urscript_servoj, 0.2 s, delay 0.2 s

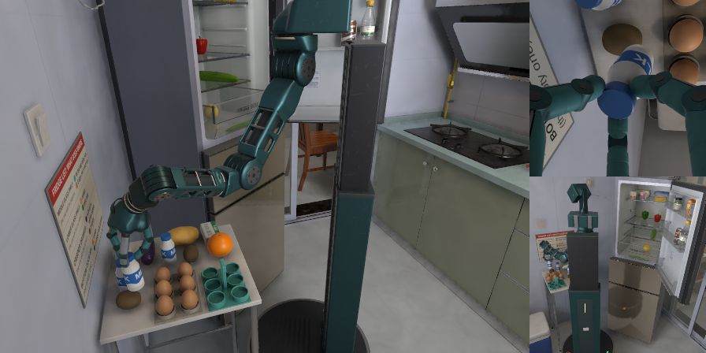R joints -56 36 75 -44 -84 -113, 468 401 991, 21 8 -97, -95 25 -19, 27, tips 0 -21 152, 18 11 152, -20 11 152. Torso joints 767. Base. Camera 16 1031 1529, 14 -90 -42, -99 -14 -2
servoj([-0.9758, 0.6201, 1.3089, -0.7764, -1.4635, -1.9803])
rq_move(209)
set_thumb([0.000, -0.021, 0.152])
set_index([0.018, 0.011, 0.152])
set_middle([-0.020, 0.011, 0.152])
set_torso([0.767])
set_base([0.000, 0.000, 0.0000])

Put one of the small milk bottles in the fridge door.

servoj([-0.9717, 0.6223, 1.3178, -0.7806, -1.4829, -1.9909])
rq_move(234)
set_thumb([0.000, -0.007, 0.146])
set_index([0.003, 0.002, 0.144])
set_middle([-0.003, 0.002, 0.144])
set_base([0.000, 0.000, -0.0001])
